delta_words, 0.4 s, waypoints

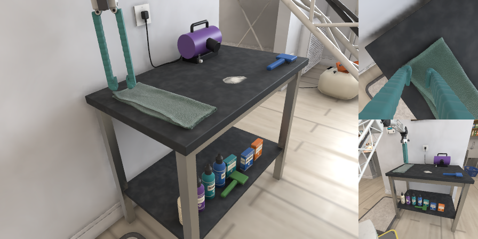R -243 360 897, 1 100 -1, 100 -1 10, 36. Camera 1202, -4 51 86, 100 7 0

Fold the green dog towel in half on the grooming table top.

R left 13 down 24 away 10 cw 3 tipleft 1
